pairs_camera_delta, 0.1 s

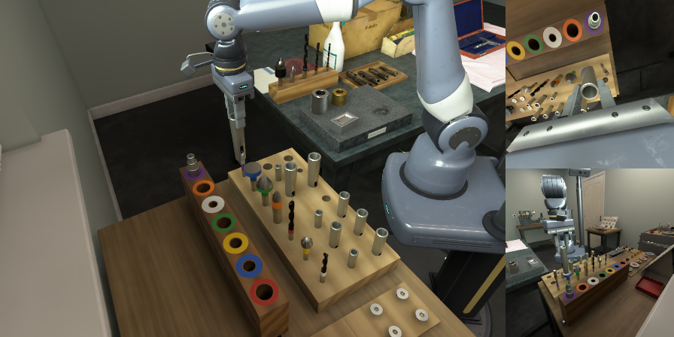R -37 -114 796, 6 74 67, -46 -58 67, 32. Base. Camera 1506, -6 -74 -67

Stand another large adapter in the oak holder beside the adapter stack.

position x=-42 y=+20 z=-22 rotation rx=-0.2 ry=+0.1 rz=+0.6 grip=-11 | base forward=+0 left=+0 turn_left=+0.0
